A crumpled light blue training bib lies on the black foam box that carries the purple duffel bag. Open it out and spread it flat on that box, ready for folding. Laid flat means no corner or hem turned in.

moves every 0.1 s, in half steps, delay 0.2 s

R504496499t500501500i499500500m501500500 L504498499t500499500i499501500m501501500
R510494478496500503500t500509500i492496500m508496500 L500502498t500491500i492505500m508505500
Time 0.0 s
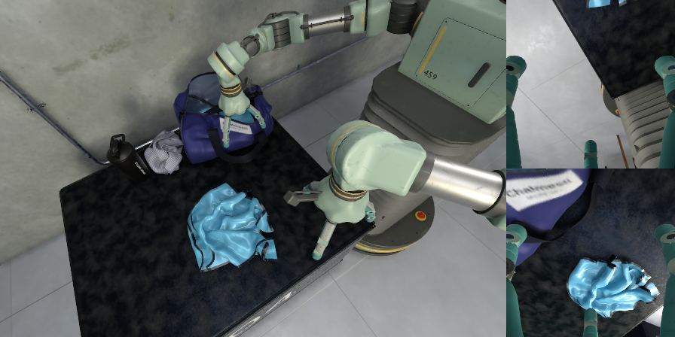C558 R477649389500600500553500415142t500418647i571541647m429541647e513604448 L533626296500600500448500585142t500582647i571459647m429459647e600569273

R521492444489502506500t500512500i490494500m510494500 L497508495500496502500t500488500i490506500m510506500
R533488413484502510500t500511500i491494500m509494500 L492514491t500489500i490505500m510505500
R538488398480502510500t500508499i491495499m509495499 L489516488500494502500t500492500i491505500m509505500
R541486391480502510500t500506500i491495500m509495500 L489516486498494502500t500494500i490505500m510505500
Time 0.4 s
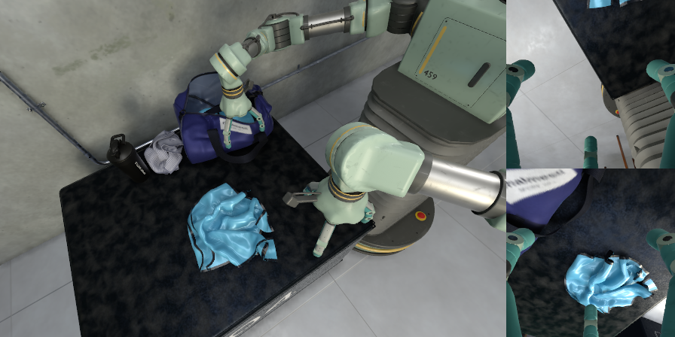C558 R478649384498600497552498415127t500428647i562536647m438536647e513604447 L532627296500600500447500585127t500572647i562464647m438464647e600569273

R539486392480502510500t500505500i491495500m509495500 L489516486498494502500t500495500i490506500m510506500
R541486391478502511500t500506500i490494500m510494500 L489516488498494502500t500495500i491506500m509506500
R541488391478502511500t500507500i490494500m510494500e504530434 L489518488500494502500t500493500i490506500m510506500
R541488391478502511500t500508500i490494500m510494500 L489518488500494502500t500492500i490506500m510506500
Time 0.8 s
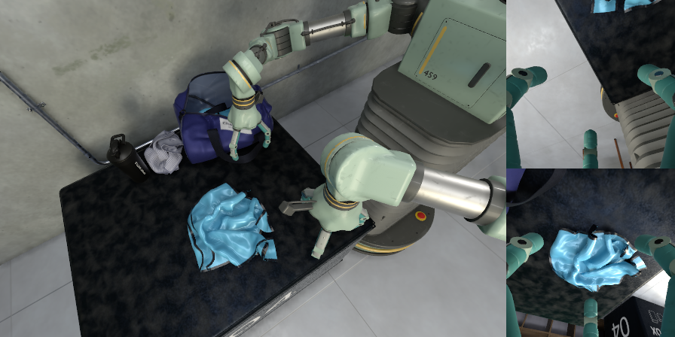C558 R484647366492599486551492415105t500436647i551530647m449530647e513606440 L530630293499600500444500583104t500564647i551471647m449471647e599571273

R541488391478502511500t500508500i490494500m510494500 L487518488500494502500t500492500i490506500m510506500
R539486392478502511500t500508500i490494500m510494500 L487516488498494502500t500492500i490506500m510506500
R539488392478502511500t500508500i490494500m510494500 L487516488498494502500t500491500i489506500m511506500
R539488392480502510500t500508500i490494500m510494500 L490516490498494502500t500492500i495503500m505503500
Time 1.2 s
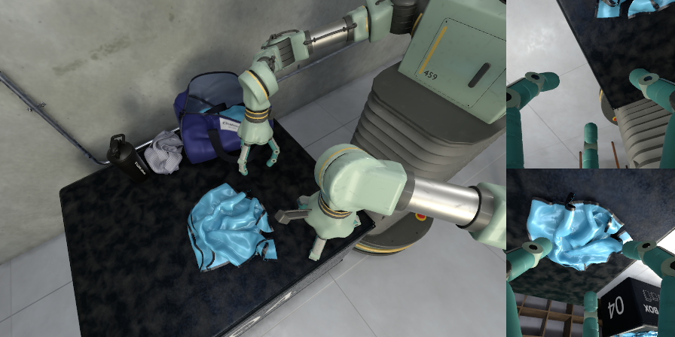C558 R491645346485595472551483416077t500447647i538522647m462522647e514611427 L527634291498600500441499581077t500553647i538478647m462478647e597574274

R539488392480502512500t500512500i495497500m505497500 L489518488500494502500t500489500i495503500m505503500
R533488413484502510500t500512500i495497500m505497500 L492514491500494502500t500488500
R522492448489500506500t500512500 Lt500499499i497502499m503502499
Rt500504499i492496498m508496498 Lt500491498i487507496m513507496
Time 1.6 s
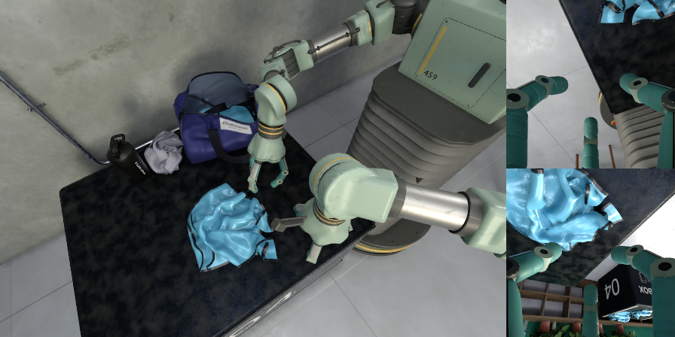C558 R496644330480591463551478417057t500458647i530517647m470517647e515613418 L525637289497600499439499579060t500542647i531482647m469482647e596576274

Rt500512496i483490493m517490493 Lt500495500i499500500m501500500
Rt500502500i501501500m499501500 Lt500492499i493504498m507504498
Lt500500501i506497502m494497502
Rt500497502
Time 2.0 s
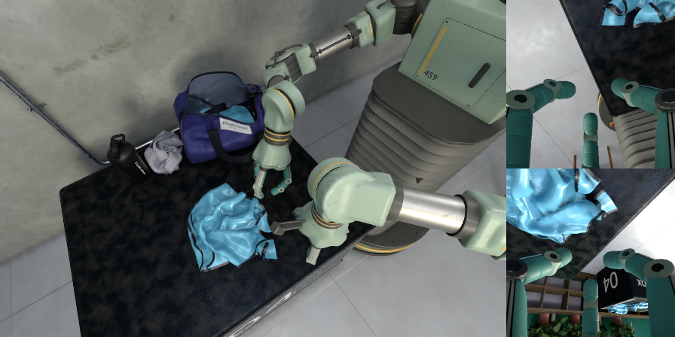C558 R498643325478589460552476418031t500471645i518510643m482510643e517614414 L525638289497600499438498578045t500534646i525486646m475486646e596577274

hold
R502496502 L504496501
R502494502 L504494501i501499500
hold
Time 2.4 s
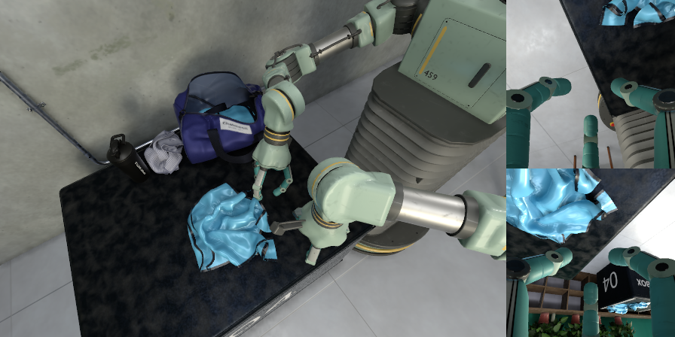C558 R497643325478589460552476418046t500468647i527516646m473516646e517615414 L525638289497600499438498578051t500534647i529484647m471484647e596577274

hold
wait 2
R502500502e503510495 L502500502
R502508502e503520495 L502510502e495518503
R504522501e503534495 L502522502e495530503
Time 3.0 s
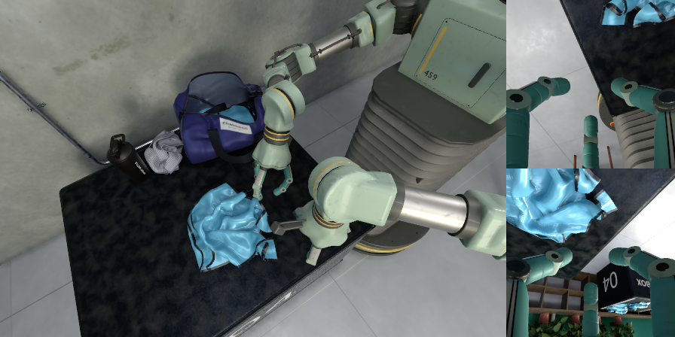C558 R497643325478589460552476418047t500468647i527516647m473516647e517614414 L525637289497600499438498578052t500534647i530483647m471483647e596576274

R502538502e503546495 L502538502e495546503
R502552502e504556497 L502552502e495556503
R502560502e504562497 L502560502e495562503
R502560502e504562497 L502560502e496562503
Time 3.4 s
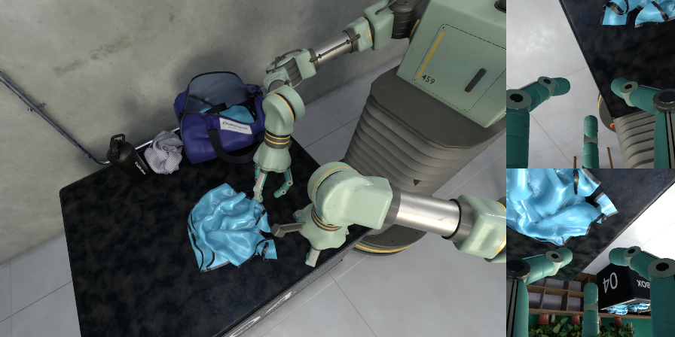C558 R498649325478589460552476418047t500468647i527516647m473516647e517621414 L525643289497600499438499578052t500534647i530483647m471483647e596582274

R502556502e502558498 L502556502e496560503
R502552502e502556498 L502552502e496558503
R502548502e501554496 L502548502e495556503
R502546500e501552496 L502546502e495554505
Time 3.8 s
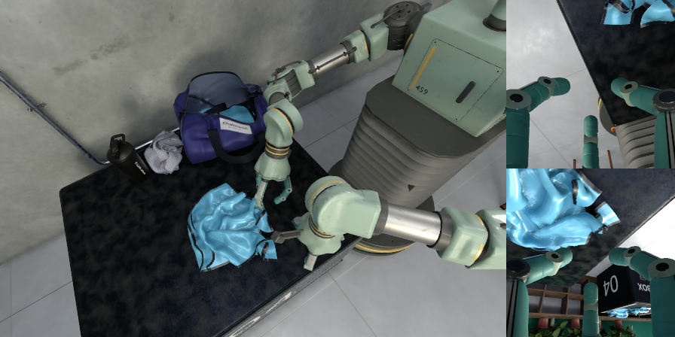C558 R498658325478589460552476418047t500468647i527516647m473516647e517628414 L525652289497600499438498578052t500534647i530483647m471483647e596590274

R502546500e501552496 L502548502e495554505
R502550500e501554496 L502550502e495556505
R502552502e502556498 L502552502e495558503
R500548502e502554498 L502548502e496554503
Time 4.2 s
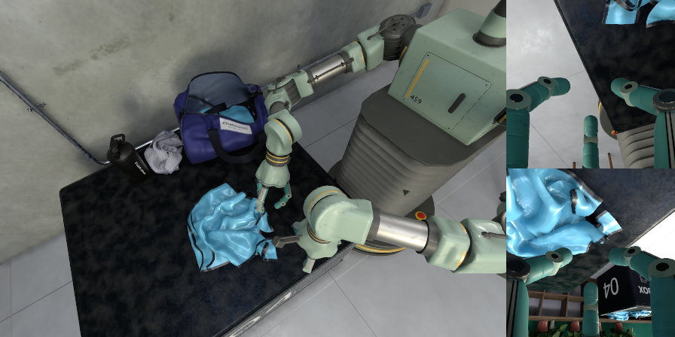C558 R498666325478589460552476418047t500468647i527516647m473516647e517637414 L525661289497600499438499578052t500534647i530483647m471483647e596598274

R500546502e502552498 L502548502e496552503
R500544502e501550496 L502546500e496552503
R502544502e501550496 L502544500e497552505
R502548502e501552496 L502548500e495554503
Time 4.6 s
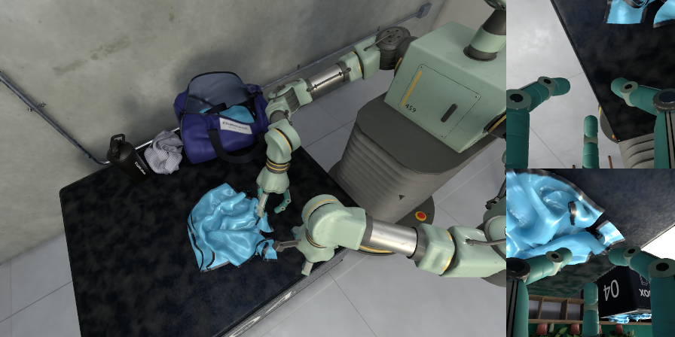C558 R498675325478589460552476418047t500468647i527516647m473516647e517646414 L525669289497600499438498578052t500534647i530483647m471483647e596607274

R502546500e501550496 L502546502e495552505
R502542500e499548496 L500542502e495550505
R502532500e499544494 L500532502e497544505
R502520502 L502520502
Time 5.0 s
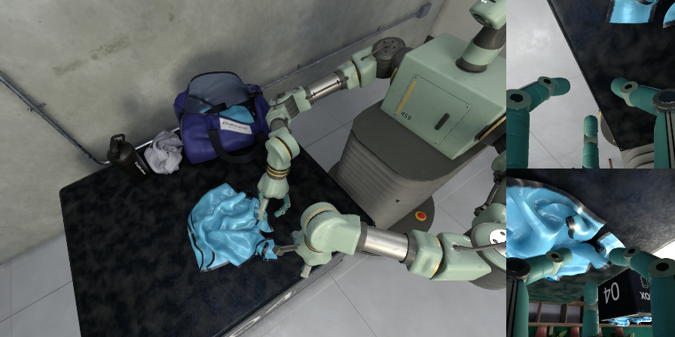C558 R498683325478589460552476418047t500468647i527516647m473516647e517654414 L525678289497600499438498578052t500534647i530483647m471483647e596615274

L502508502
hold
hold
hold
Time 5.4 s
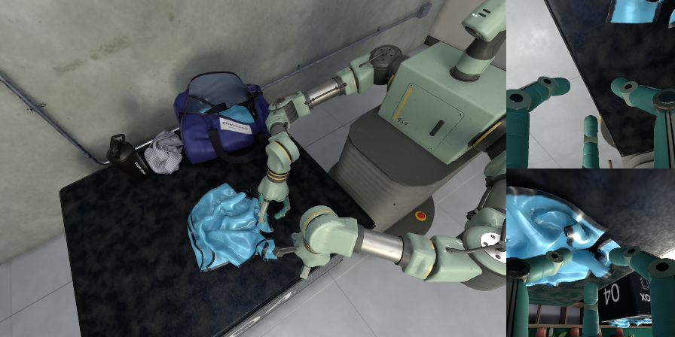C558 R498687325478589460552476418047t500468647i527516647m473516647e517659414 L525681289497600499438498578052t500534647i530483647m471483647e596620274

hold
hold
R502522489
R501546477
R503562475
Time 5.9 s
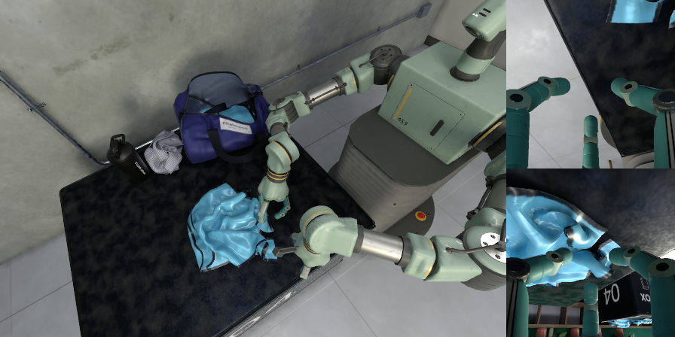C558 R498687325478589460552476418047t500468647i527516647m473516647e517659414 L525681289497600499438499578052t500534647i530483647m471483647e596620274

R502560481
R500542492
R502522498
hold
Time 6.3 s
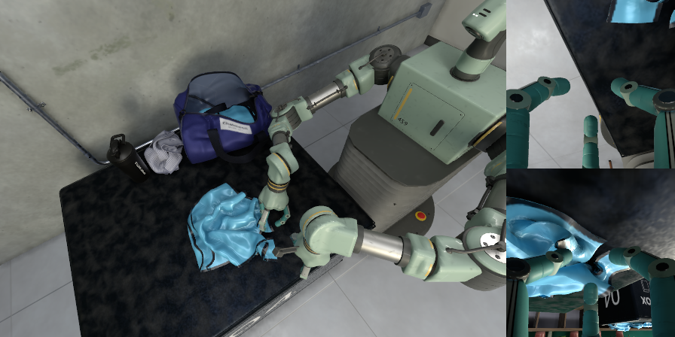C558 R498696321479589460552476418047t500468647i527516647m473516647e519664411 L525681289497600499438498578052t500534647i530483647m471483647e596620274

hold
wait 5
R500502502
R500506502
R500508502
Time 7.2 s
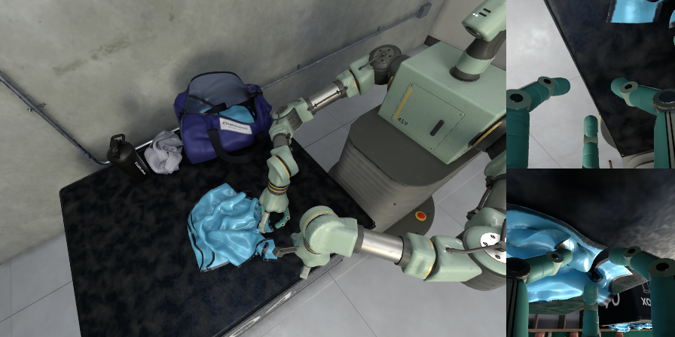C558 R498698321478589460552476418047t500468647i527516647m473516647e520666411 L525681289497600499438498578052t500534647i530483647m471483647e596620274

R502508500
R502510500
R502510500
R502512502
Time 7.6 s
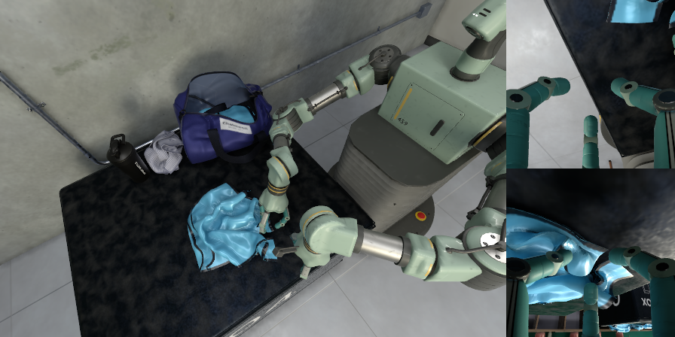C558 R497700321478589460552476418047t500469647i527516647m473516647e520667412 L525681289497600499438499578052t500534647i530483647m471483647e596620274

R502512502
R502512502
R502496502
R502496500t500498501
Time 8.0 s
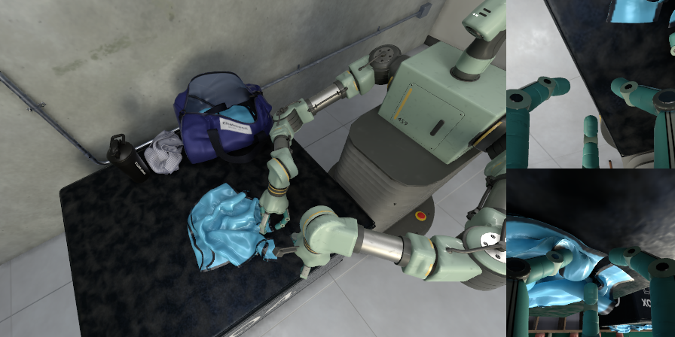C558 R498701321478589460552476418046t500469646i527516647m473516647e521668412 L525681289497600499438498578052t500534647i530483647m471483647e596620274

hold
hold
hold
hold
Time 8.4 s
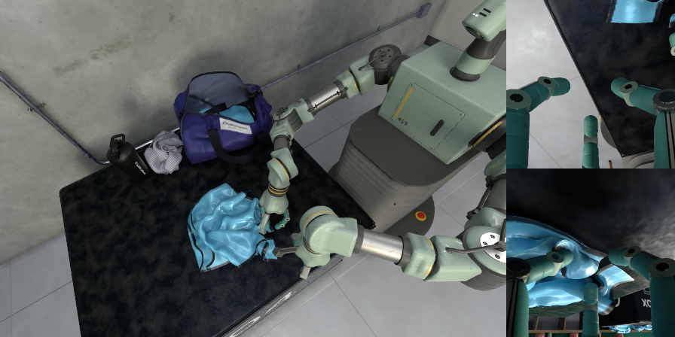C558 R498701321478589460552476418046t500469647i527516647m473516647e521668411 L525681289497600499438499578052t500534647i530483647m471483647e596621274

R502504502t500502500i497498500m503498500
R502510502t500505500i496497500m504497500
R502512502
Rt500504500i496498500m504498500
Rt500504500i496498500m504498500
R502508500t500503501i496498500m504498500
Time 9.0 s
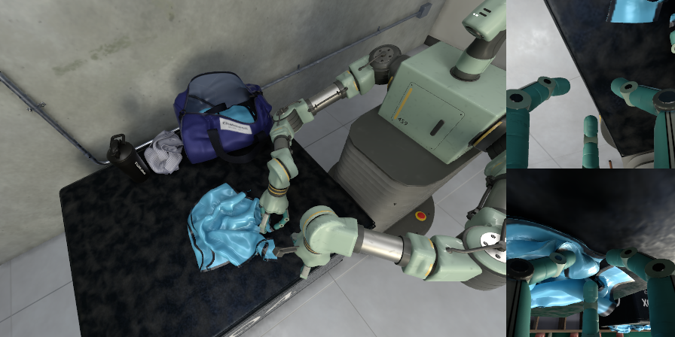C558 R498702321478589460552476418038t500474646i524514647m476514647e521668412 L525681289497600499438499578052t500534647i530483647m471483647e596621274

Rt500503501i496498500m504498500
R504506499t500502501i496498500m504497500
R504506499t500503501i496498500m504497500
R504506499t500502501i496497500m504497500
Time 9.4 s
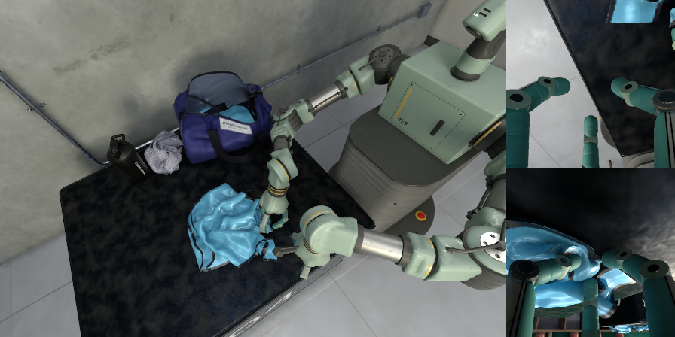C558 R497702321478589460552477418028t500480646i520511647m480511647e521668412 L525681289497600499438499578052t500534647i530483647m471483647e596621274

R504506499t500502501i496497500m505498500
R504506499t500502501i496497500m505498500
R504506499t500502501i495498500m505497500
R504508499t500502501i495497500m505497500
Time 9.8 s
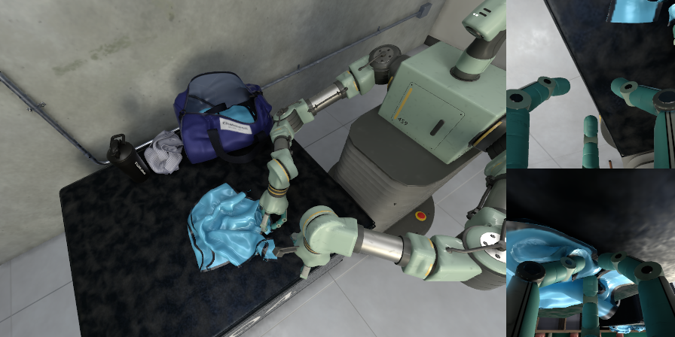C558 R497703321478589460552476418017t500485645i515509647m485509647e521668412 L525681289497600499438499578052t500534647i530483647m471483647e596621274

Rt500503501i495496499m505497499
Rt500503501i494496499m506496499
Rt500499501i494496499m506496499
Rt500497501i494495499m506496499
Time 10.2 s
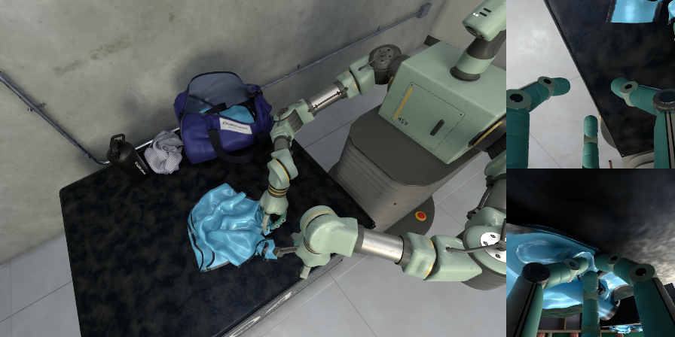C558 R497703321478589460552476418008t500489646i511507648m490506647e521669412 L525681289497600499438499578052t500534647i530483647m471483647e596621274

Ri497497498m507496498
Rm508496498
Rt500505498i489493494m511494494
Rt500517491i474485482m525486481
Rt500526483i464479468m535480466
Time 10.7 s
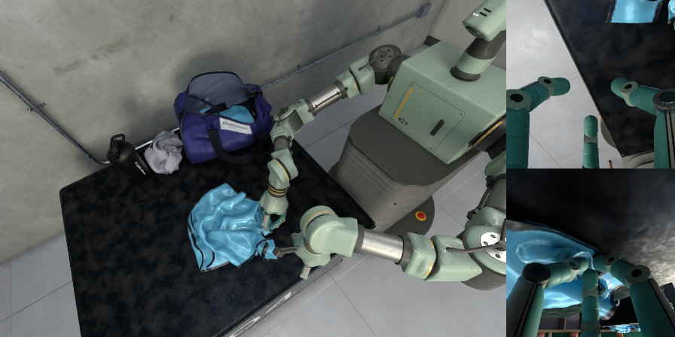C558 R497703321478589460552476418006t500488646i510506648m492504649e521669412 L525681289497600499438498578052t500534647i530483647m471483647e596621274

Rt500528480i463479463m538479461
Ri464479464
R504504501t500527481 L500498502
R504480509504490501500 L490502512
R503452522511478504500 L480508523500498498500
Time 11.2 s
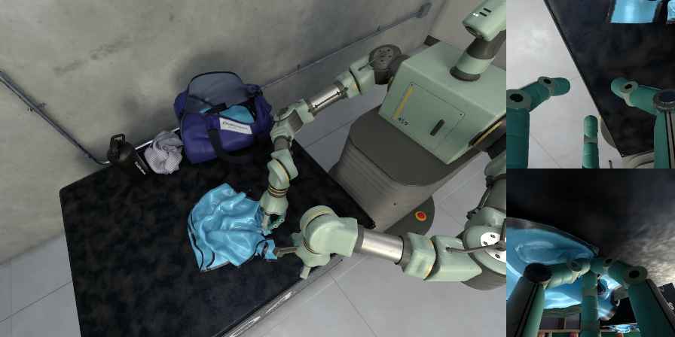C558 R497703321478589460552476418001t500490645i506504647m492503648e521669412 L525681289497600499438499578052t500534647i530483647m471483647e596621274

R499444533516466507500 L473512528
R498450539516460507500 L475512528500498498500
R497466544516456507500 L479508525
R497478544516454507500 L482508522
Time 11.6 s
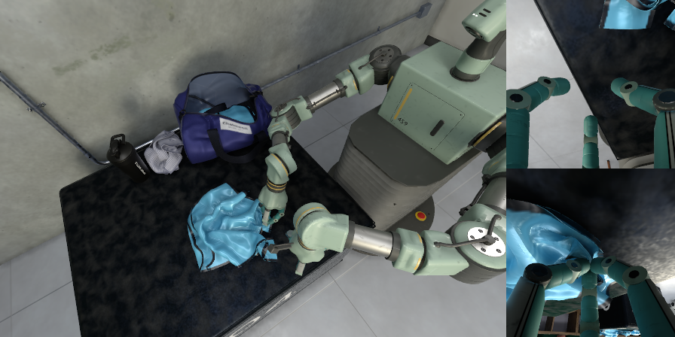C558 R497697325480591463562482424000t500491645i506504646m492502648e519665413 L522683292498600499437499578052t500534647i530483647m471483647e593621277

R495486544516454509500 L483508518
R495488544516454509500 L485508517
R495488544516454507500 L485506517
R495488544518454506500 L486506519
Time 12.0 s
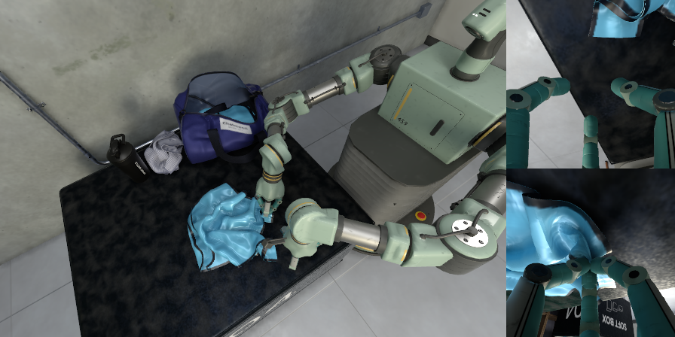C558 R497694332486593467580491441000t500491645i506504646m492502648e517660417 L518685296498600499437499577052t500534647i530483647m471483647e589622281

R495490544518454506500 L484506520
R495490546518454508500 L485508517
R495490546516454507500 L485508517
R497490544516454507500 L485506517
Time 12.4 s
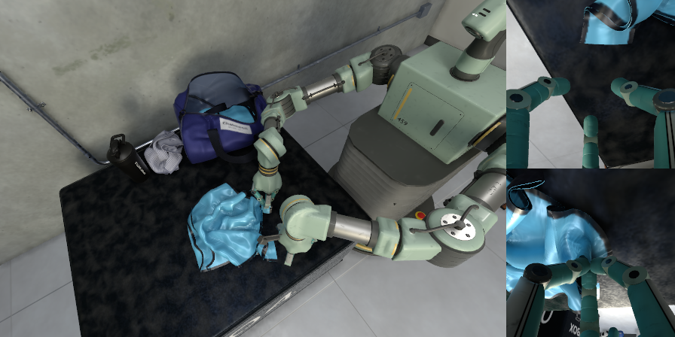C558 R496693339490596473593500464000t500491645i506504646m492502648e515657421 L515686298498600499437499577052t500534647i530483647m471483647e586623285

R497490544516454507500e497494515 L485506517
R497490544516454509500e498496511 L484506520500500500500
R497490544516454509500 L485508517
R497490544516456509500 L486506519
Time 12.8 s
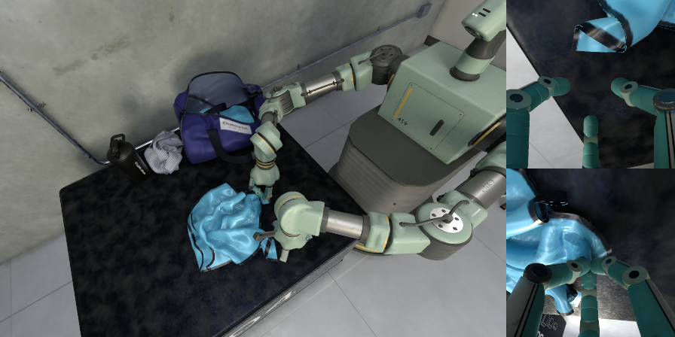C558 R495692347492597479599506490000t500491645i506504646m492502648e514655424 L512688301498600499437499577052t500534647i530483647m471483647e583625288

R497490544516456507500 L485508517
R496490542516456507500 L485506517
R498492531513468505500 L490504512
hold
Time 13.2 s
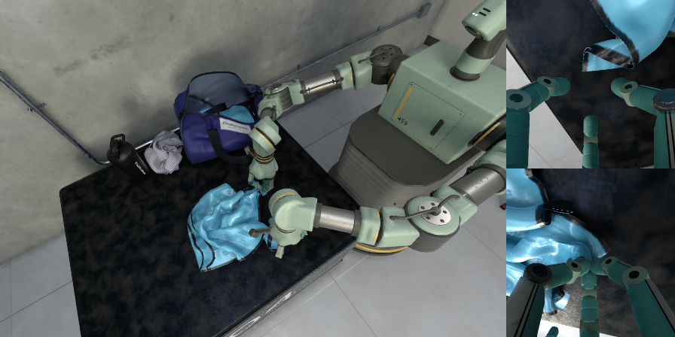C558 R494691354492599486598510516000t500491645i506504646m492502648e514654428 L509689304498600499437500577052t500534647i530483647m471483647e581626293

R501496506
hold
R502496500500498500500
hold
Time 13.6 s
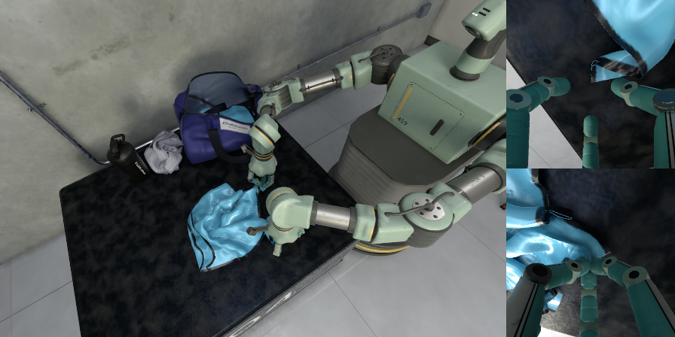C558 R494690357492599489596511527000t500491645i506504646m492502648e513652429 L508690306498600499437500577052t500534647i530483647m471483647e579626295

hold
hold
L510512520500490500500
L517526541502480498500
L520540557502474498500
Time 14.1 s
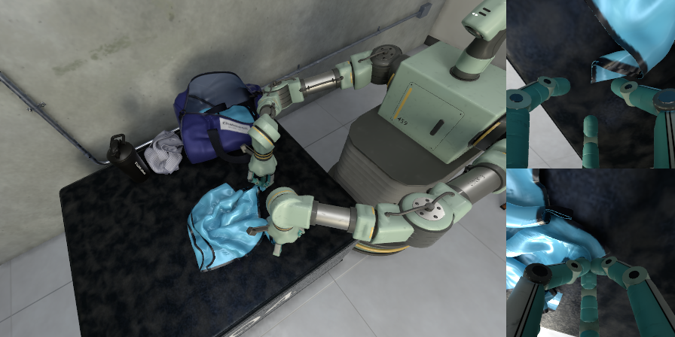C558 R493690357492599489595511528000t500491645i506504646m492502648e513652429 L508690306498600499437499577052t500534647i530483647m471483647e579627295

L518544556502476498500
L505548542502484498500
L491544524
L479534508500496500500
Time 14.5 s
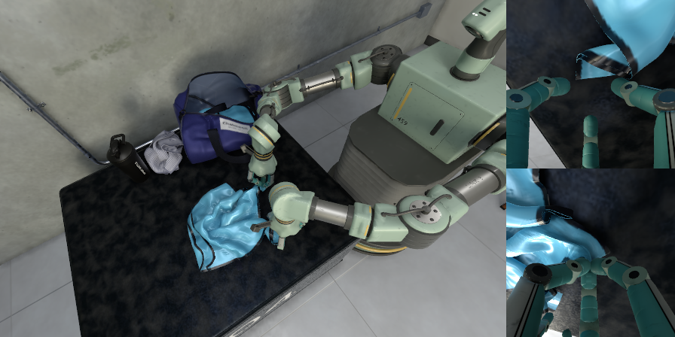C558 R494690357492599489595511528000t500491645i506504646m492502648e513652429 L510696313500600500428500569052t500534647i530483647m471483647e579630295

L475522499
L478516494
L484514493
L493510495
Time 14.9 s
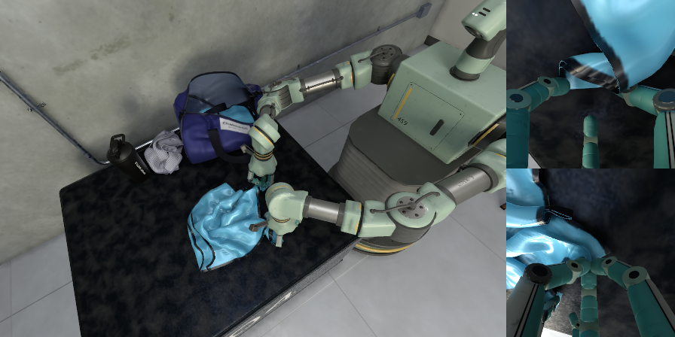C558 R493690357492599489595511528000t500491645i506504646m492502648e513652429 L508702316500600500425500566052t500534647i530483647m471483647e576634300

hold
hold
R502498500
hold
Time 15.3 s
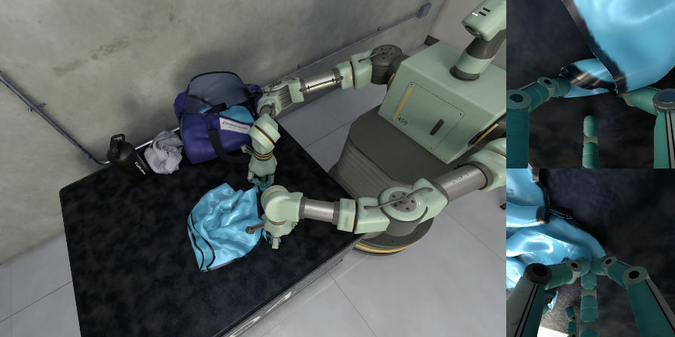C558 R494690357492599489595511528000t500491645i506504646m492502648e513652429 L505704315500600500425500566051t500534647i529483646m471483647e575636304

hold
Li502501500
Lt500494500i497503501m505503500
hold
Li496503500m505503500
Lt500494500i495503500m505503500
Lt500495500i495503500m505503500
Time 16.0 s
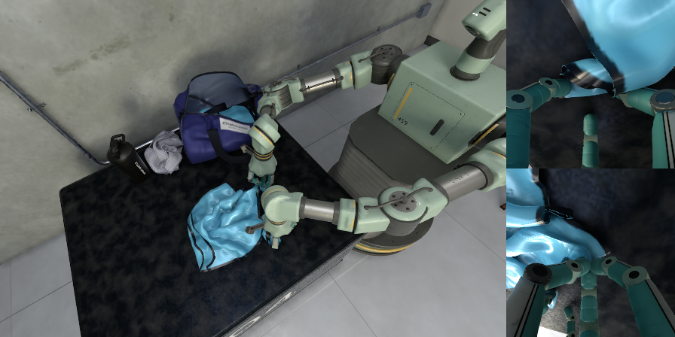C558 R494690357492599489595511528000t500491645i506504646m492502648e513652429 L505704315500600500425500566045t500530647i527484647m474485647e575636304

Lt500494500i496503500m505503500
Lt500494500i495503500m505503500
Lt500494500i495503500m505503500
Lt500494500m505503500
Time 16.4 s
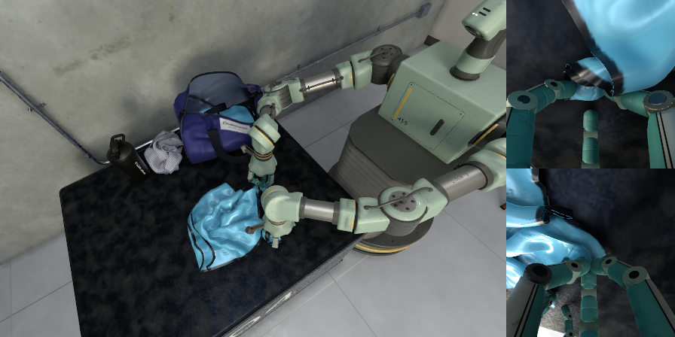C558 R494690357492599489595511528000t500491645i506504646m492502648e513652429 L505704315500600499425500566033t500524647i523486647m479488647e575636304

Lt500494500i495503500m506503500
Lt500494500m506503500
Lt500494500i495503500m506503500
Lt500494500i495503500m506503500
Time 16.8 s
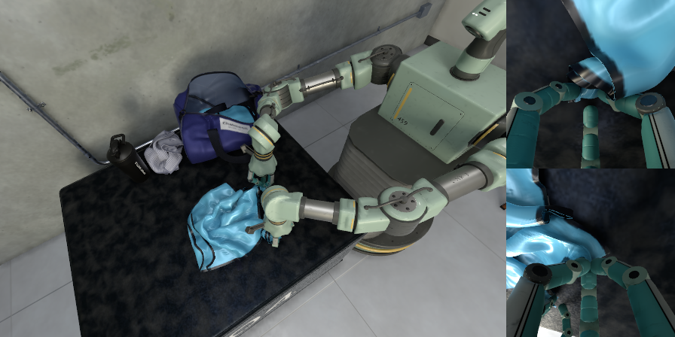C558 R494690357492599489595511528000t500491645i506504646m492502648e513652429 L505704315500600499425500566021t500517647i518489647m485492647e575636304

Lt500494500i495503500m506503500
Lt500494499i495503499m506504499
Lt500494500i495503500m506504499
Lt500494500i495503500m506504499
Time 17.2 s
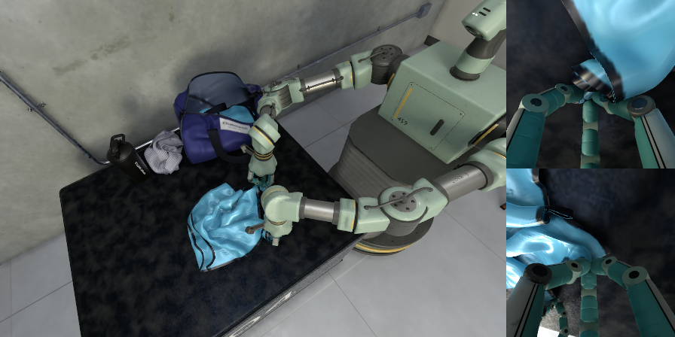C558 R494690357492599489595511528000t500491645i506504646m492502648e513652429 L505704315500600500425500566007t500510647i513492647m492495648e575636304

Lt500494500i499501500m506504499
Lt500491495i490507494m511507493
L504504501t500478486i474516482m527516479
Lt500469477i463522468m537522463
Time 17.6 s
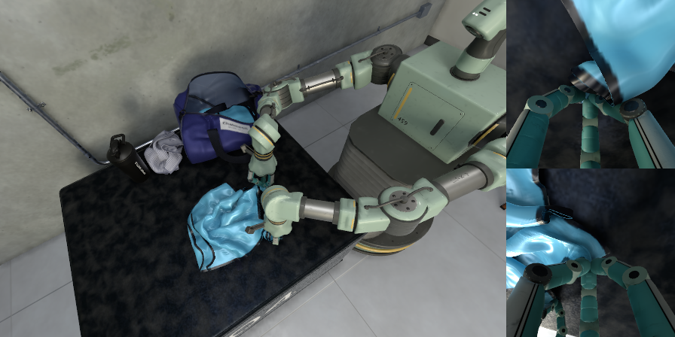C558 R494690357492599489595511528000t500491645i506504646m492502648e513652429 L505703315500600500425500566002t500506649i512492648m495496649e575636304

Lt500467474i462523464m539524458
Lt500467475m539524459
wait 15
R502494500 L504498499
R502484500e501492496 L504488499e499496504
R502468500e501476496 L504472499e499480504
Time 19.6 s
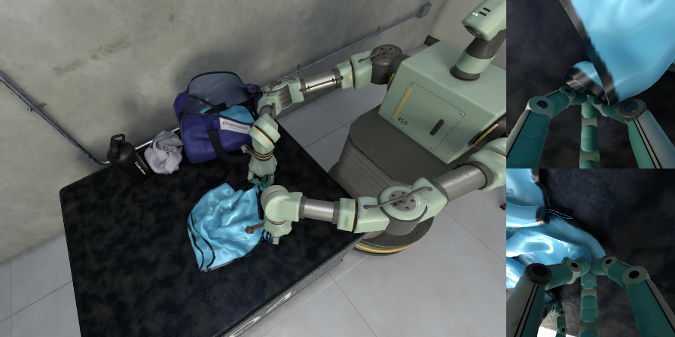C558 R494690357492599489595511528000t500491645i506504646m492502648e513652429 L505704315500600500425500566000t500505647i510493647m496496648e575636304

R502450502e501458496 L504452499e499462504
R504434501e499444496 L504434501e497446505
R504434501e499444496 L504434501e497446507
R504440499e499448496 L504440501e497448507
